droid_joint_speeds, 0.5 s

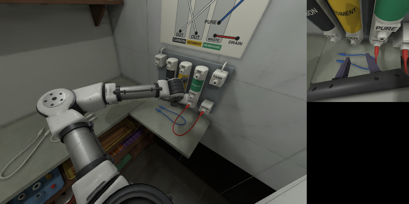R joints -31 104 83 126 -72 -68 -65, 657 -302 144, 47 -39 -79, -63 -78 1, 46. Torso joints 575. Base. Head -19 41. Camera 250 -27 555, 72 -24 -66, -32 -95 0

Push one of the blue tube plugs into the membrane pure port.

[0.18, -0.11, 0.40, -0.33, 0.32, -0.23, -0.69, 0.58, -0.001, 0.000, 0.000, 0.000, 0.00, 0.00]
